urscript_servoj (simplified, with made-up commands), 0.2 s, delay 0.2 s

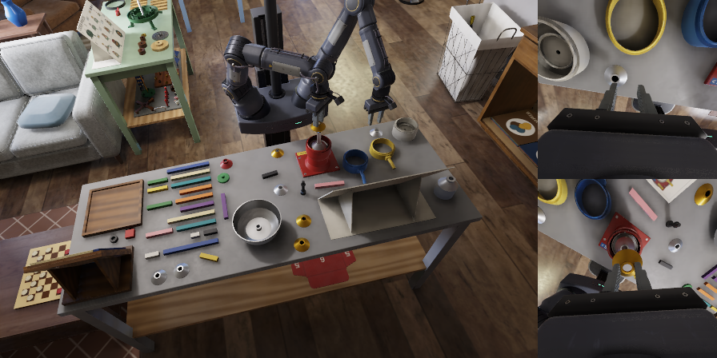R joints -30 43 22 70 -28 86 15, 441 74 262, 0 0 -100, 63 -78 0, 25. L joints 11 11 -17 118 -20 43 -9, 339 379 93, 3 -1 -100, 10 -99 1, 36. Torso joints 482. Base. Camera 1372 -247 1151, -62 6 -78, 21 98 -8
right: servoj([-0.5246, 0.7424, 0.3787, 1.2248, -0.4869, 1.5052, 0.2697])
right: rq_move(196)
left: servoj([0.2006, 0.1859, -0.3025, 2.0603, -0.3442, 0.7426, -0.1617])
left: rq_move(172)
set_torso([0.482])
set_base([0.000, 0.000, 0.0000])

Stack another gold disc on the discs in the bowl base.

right: servoj([-0.5363, 0.7561, 0.3789, 1.2342, -0.4893, 1.4858, 0.2818])
right: rq_move(255)
left: servoj([0.2870, 0.2884, -0.3422, 2.0485, -0.3205, 0.6364, -0.1996])
set_base([0.000, 0.000, 0.0003])
